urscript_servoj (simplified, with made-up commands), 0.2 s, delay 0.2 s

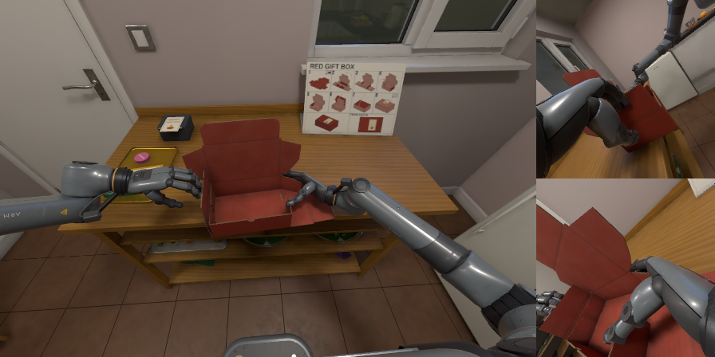R joints 11 50 -27 106 122 -31 17, 535 -82 915, -15 98 -11, 98 14 -11, 96, tips 19 -19 118, 30 112 120, 6 113 121, -19 114 117. L joints 82 92 -118 109 12 50 51, 474 189 971, 7 -54 -84, -12 83 -54, 52, tips 17 -12 123, 27 -81 124, 6 -81 124, -16 -81 121. Torso joints 650. Base. Head -4 47. Camera 129 -6 1405, 68 -5 -73, -7 -100 0
right: servoj([0.1993, 0.8811, -0.4636, 1.8435, 2.1321, -0.5356, 0.2937])
right: rq_move(0)
right: set_thumb([0.019, -0.019, 0.118])
right: set_index([0.030, 0.112, 0.120])
right: set_middle([0.006, 0.113, 0.121])
right: set_ring([-0.019, 0.114, 0.117])
left: servoj([1.4229, 1.6069, -2.0581, 1.9061, 0.2027, 0.8699, 0.8883])
left: rq_move(117)
left: set_thumb([0.017, -0.012, 0.123])
left: set_index([0.027, -0.081, 0.124])
left: set_middle([0.006, -0.081, 0.124])
left: set_ring([-0.016, -0.081, 0.121])
set_torso([0.650])
set_base([0.000, 0.000, 0.0000])
set_head([-0.0713, 0.8212])

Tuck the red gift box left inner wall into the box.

right: servoj([0.1987, 0.8743, -0.4615, 1.8370, 2.1342, -0.5391, 0.2872])
right: set_thumb([0.017, -0.018, 0.119])
right: set_index([0.030, 0.113, 0.120])
right: set_middle([0.006, 0.114, 0.120])
right: set_ring([-0.019, 0.115, 0.117])
left: servoj([1.4438, 1.4870, -2.0622, 1.9079, 0.2366, 0.7571, 0.8838])
left: set_middle([0.006, -0.081, 0.125])
set_base([0.000, 0.000, 0.0001])
